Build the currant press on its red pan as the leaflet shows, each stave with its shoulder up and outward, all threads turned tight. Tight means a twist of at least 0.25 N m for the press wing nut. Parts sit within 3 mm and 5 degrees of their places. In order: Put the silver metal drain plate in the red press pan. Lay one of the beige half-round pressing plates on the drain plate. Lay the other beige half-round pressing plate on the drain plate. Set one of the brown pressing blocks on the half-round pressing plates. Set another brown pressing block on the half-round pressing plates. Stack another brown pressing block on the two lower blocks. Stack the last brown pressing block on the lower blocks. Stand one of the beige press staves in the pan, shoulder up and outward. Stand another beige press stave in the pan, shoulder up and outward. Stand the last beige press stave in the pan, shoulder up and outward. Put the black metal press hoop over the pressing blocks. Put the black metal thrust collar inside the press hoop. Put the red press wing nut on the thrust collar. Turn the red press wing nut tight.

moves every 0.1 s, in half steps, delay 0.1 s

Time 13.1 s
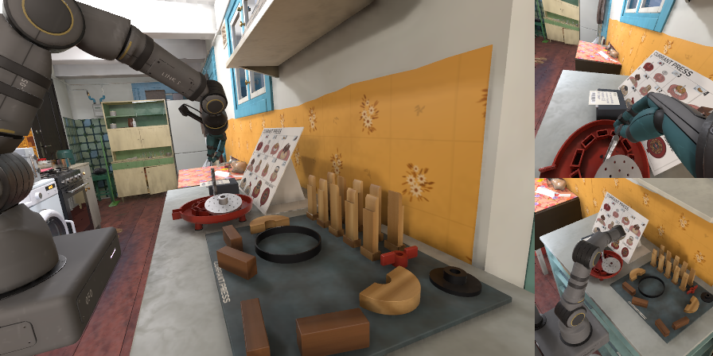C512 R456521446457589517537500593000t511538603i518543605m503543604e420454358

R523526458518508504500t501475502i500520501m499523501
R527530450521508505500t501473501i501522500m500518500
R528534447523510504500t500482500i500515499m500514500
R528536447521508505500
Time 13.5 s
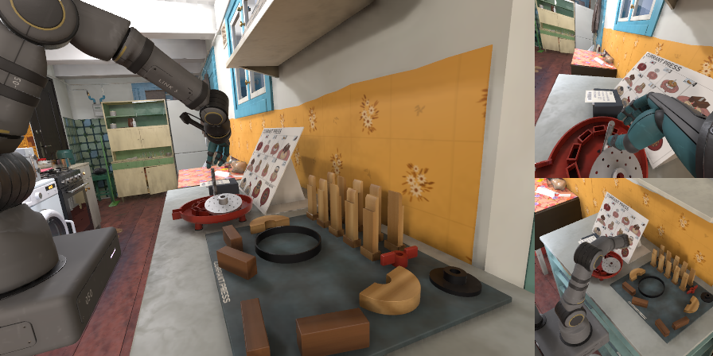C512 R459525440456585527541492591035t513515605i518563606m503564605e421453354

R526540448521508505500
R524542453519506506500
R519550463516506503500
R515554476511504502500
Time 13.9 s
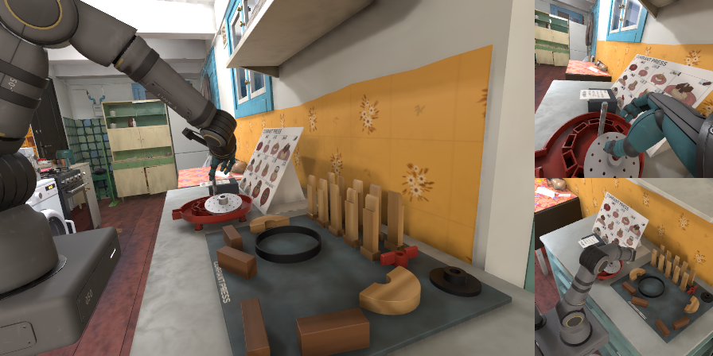C512 R463532432455580540545482588045t513510604i518568605m503569605e425455350

R507556489
R504550499
R501534502
hold
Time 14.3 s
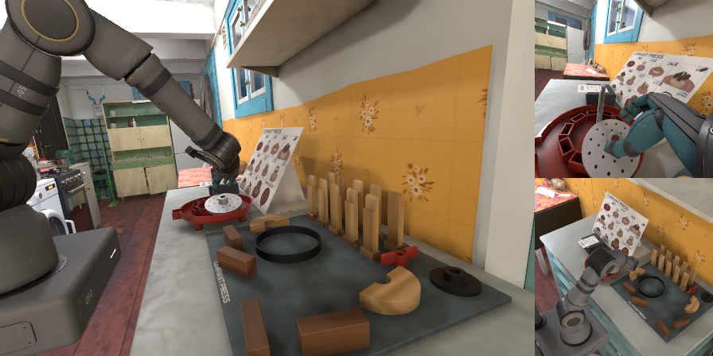C512 R465541430455578543546479586046t513510604i518568605m503569605e432459348

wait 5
R501498497
hold
hold
R501514502
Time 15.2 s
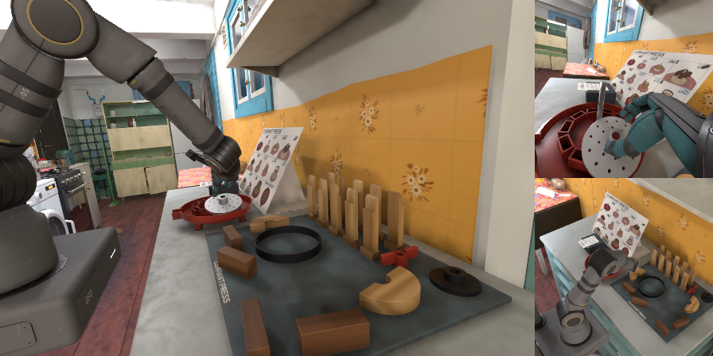C512 R465542430455578543546479586046t513510604i518568605m503569605e433459348

R500528506
R500540511
R500538511498500501500
R498526507
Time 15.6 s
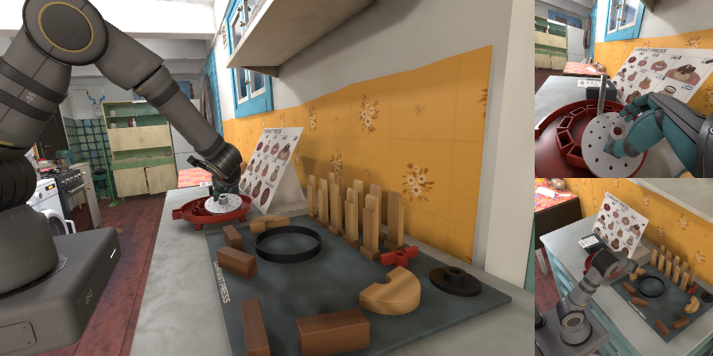C512 R465547431455578543546479586046t513510604i518568605m503569605e435462349

hold
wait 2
Rt500504500i500497500m500497500
Rt500506500i500495500m500495500
Ri500495500m500495500
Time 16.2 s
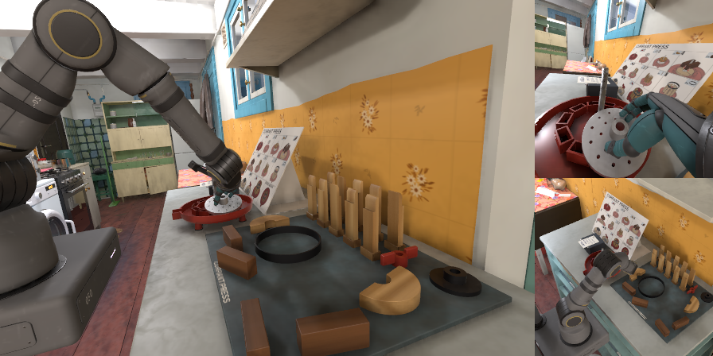C512 R464549432454578542546480586045t513510604i518568605m503568605e437463349

Rt500505500i500495500m500495500
Rt500504500i500496500m500495500
Rt500504500i500496500m500495500
Rt500504500i500496500m500495500
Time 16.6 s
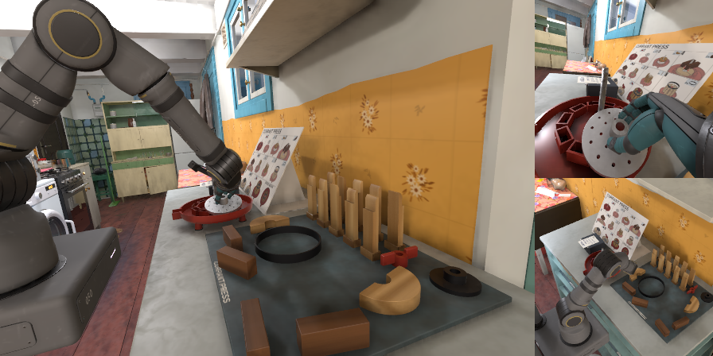C512 R464549432454578542546480586032t513517604i518562605m503562605e437463349

Rt500504500i500496500m500495500
Rt500504500i500496500m500499500
Rt500504500i500496500
Rt500504500i500501500
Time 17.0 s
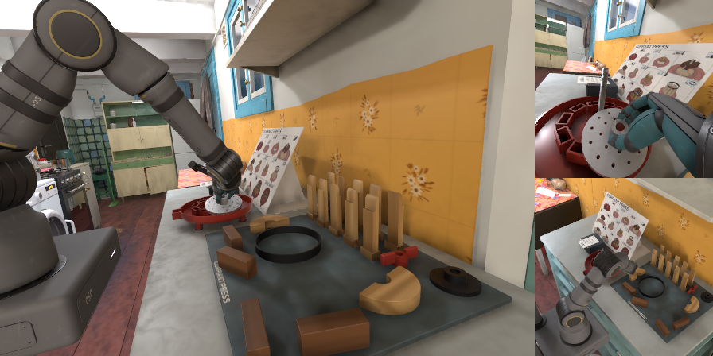C512 R464549432454578542546480586023t513521605i518557605m503558606e437463349

Rt501512497i499493498m501494498
Rt502524491i499484495m501489496
Rt504533484i499477491m501486494
hold
R501494497504500501500t504532485i499477491m500486495
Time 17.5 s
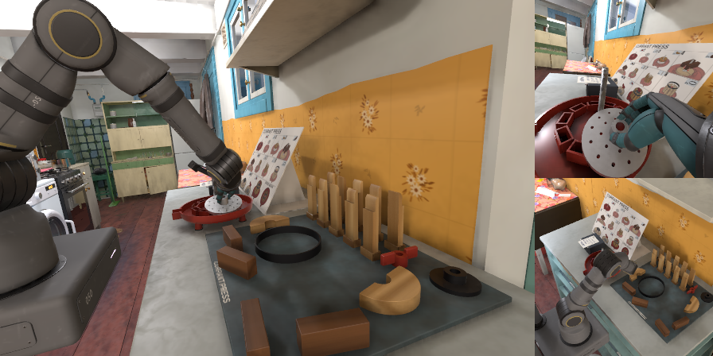C512 R464549432454578542546480586019t513524604i518556605m504557605e437463349

R502486495506500500500
R504474494504500499500
R505462492495500498500
R508450493482500498500
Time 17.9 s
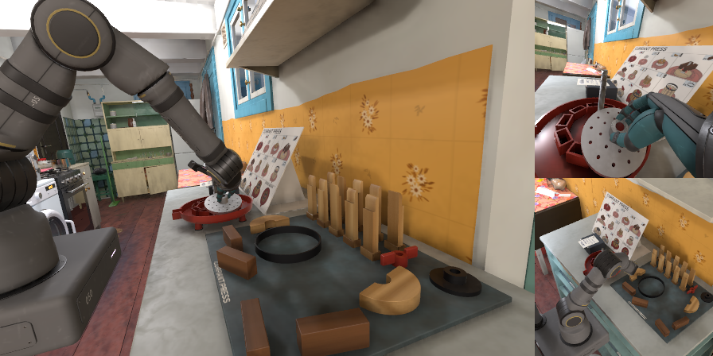C512 R465548432455577544546478586019t512524604i519555605m503556605e437463349

R510438492471500496500
R509428495466500495500
R508420497468500494500t506533484
R506428498475500494500
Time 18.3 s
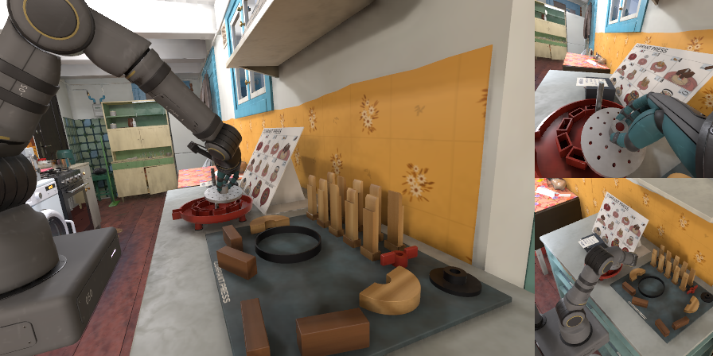C512 R466539430456584533546489588019t512524604i519555605m503556605e428457351

R506442498480500497500
R504466499
hold
hold
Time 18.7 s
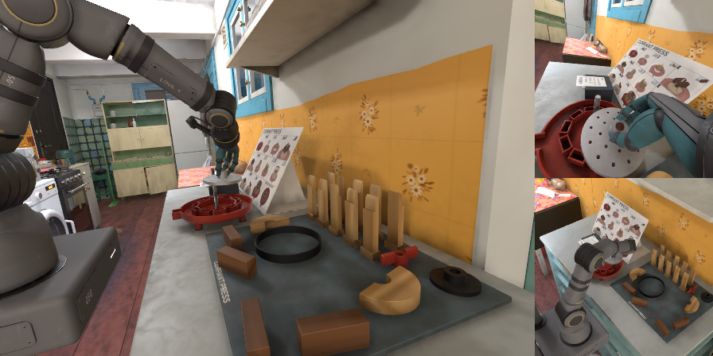C512 R467529430458588522546500589019t512524604i519555605m503556605e421453353

hold
R499478498499500496500t506531485
R494456502498500494500t505529487i497479492m501488495
R485438516498500490500t505528487i497480492
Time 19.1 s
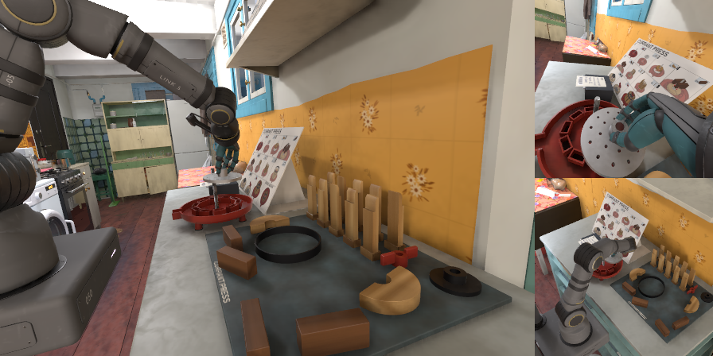C512 R467527430459589521546500589019t513524604i519556605m503556605e421453353

R472436535499500492500t504527488i498481492
R457454562500500494500t503526489i500481493m501490496
R449476578
R453502570t501526489
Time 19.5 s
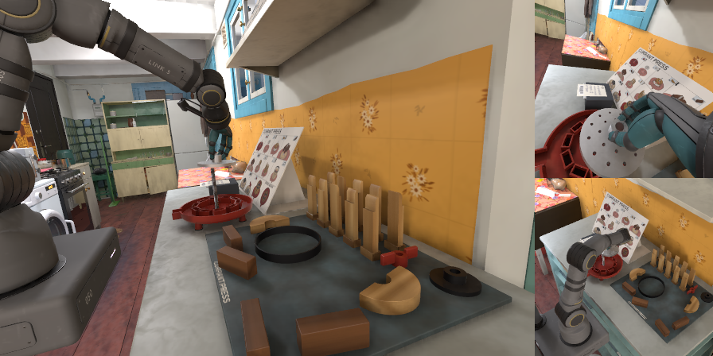C512 R462518436463591520546499589019t515524604i516556605m502555605e415450353

R467514550m501491497
R484514525
Rt500525490i500482494
hold
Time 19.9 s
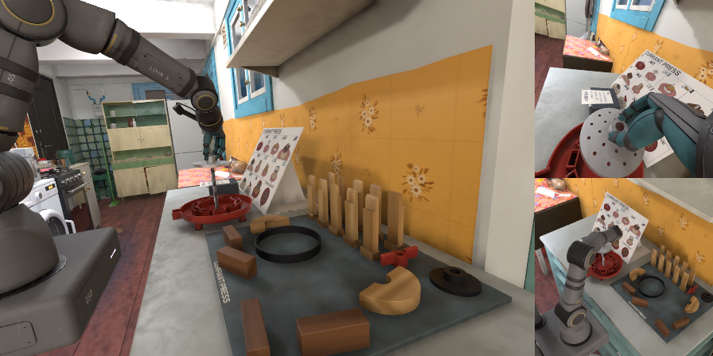C512 R456520445463591520546499589019t515524604i516556605m502555605e415451356

hold
R500504500504502494500
R500510500507504489500
R500518500
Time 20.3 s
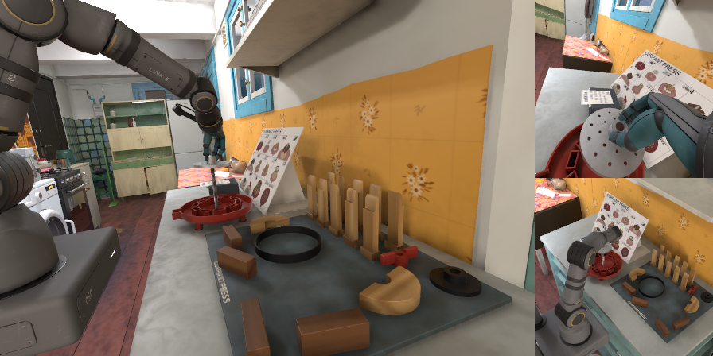C512 R456520445465591521546497589019t514524604i516556605m502555606e415451356

R499520498
R501516497501500497500
hold
Rt500524490i501482493
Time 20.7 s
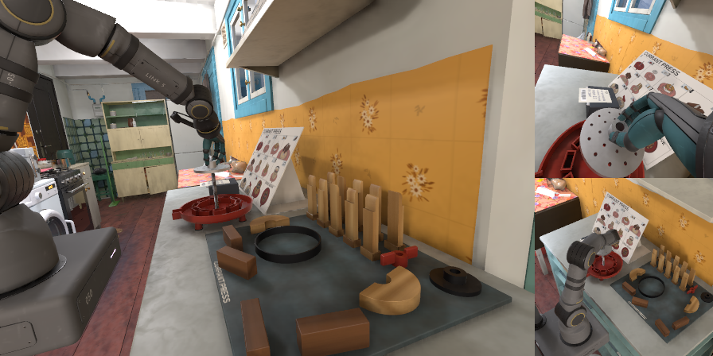C512 R456524446468592524547494588019t514524604i516556605m502555606e415451356

hold
hold
R501516497503500508500
R503538497507498512500
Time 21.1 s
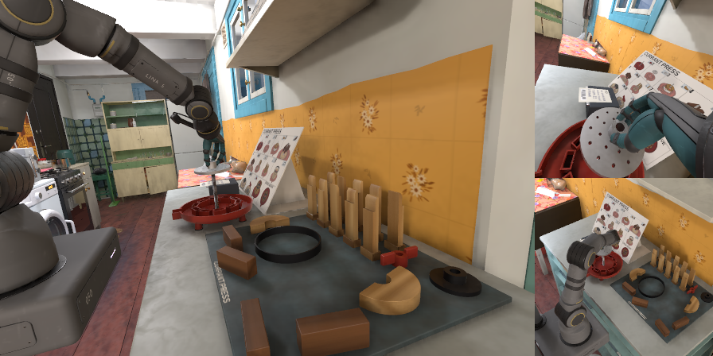C512 R456524446468592524547493588019t511523604i519555605m503555606e415451355

R503564497509498520500
R505580496512498521500
R503590497511500517500
R501596497t505525490i498484494
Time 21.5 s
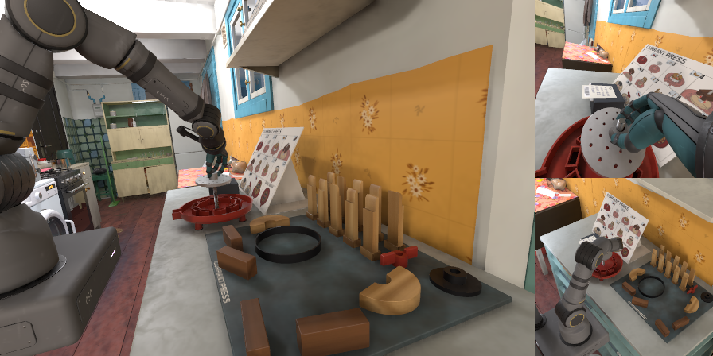C512 R456534445459587528547494588019t510523604i519555605m503556606e422454356

R500594500
R499586498500500500500
R500568500
R499548498
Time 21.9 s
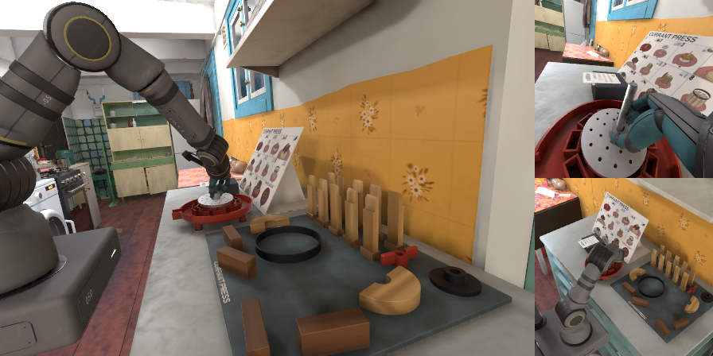C512 R456550445456585530547493588019t511523604i518555605m503555606e433462357

R500526500
Rt505525490
R501502497
hold
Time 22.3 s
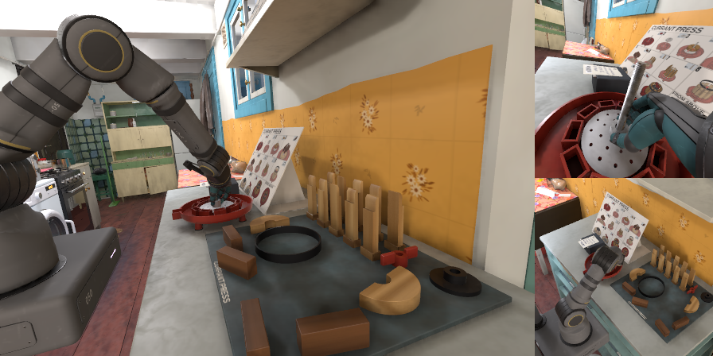C512 R456555446457585529547494588019t512524604i518556605m503555606e438465357

hold
hold
Rt503519494i499487496m501493497
Rt501507499i500495499m500497499
Rt500499500i500501500m500501500
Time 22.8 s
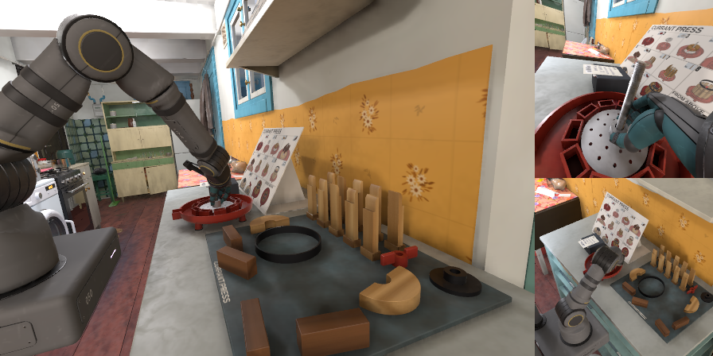C512 R456555445457585529547494588019t512523604i518556605m503555606e438465357

Rt500499500i500501500
Rt500499499i500502499m500502500
Rt500499500i500502500m500503500
Rt500495500i500506500m500507500
Rt500489500i500511500m500511500
